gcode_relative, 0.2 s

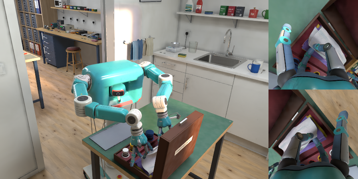R 661 -218 93, 31 7 -95, -92 -22 -31, 1, tips 0 -8 121, 82 0 119, 0 6 120, -76 0 122. L 613 -3 95, 31 7 -95, 93 20 32, 0, tips 0 7 121, 75 0 122, 0 -6 119, -75 0 122. Base. Camera 1324 -772 847, -73 54 -41, 59 81 2

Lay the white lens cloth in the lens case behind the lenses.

T1 G91 G1 X-7.0 Y-1.8 Z-9.4 A-0.3 B1.6 C0.0 S0.0
T2 G91 G1 X-7.0 Y-1.8 Z-9.3 A-0.5 B1.7 C0.0 S0.0
